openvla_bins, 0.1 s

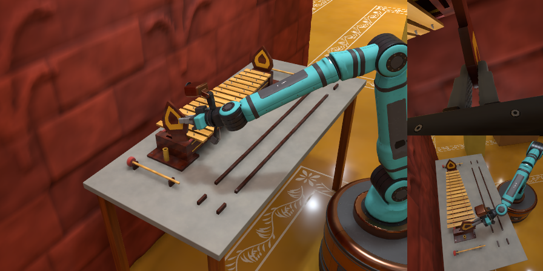R -76 -60 1566, -80 3 60, -54 40 -74, 10. Base. Camera 1800, -5 -83 -56

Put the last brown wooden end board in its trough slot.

125 127 135 140 126 136 0 128 128 128
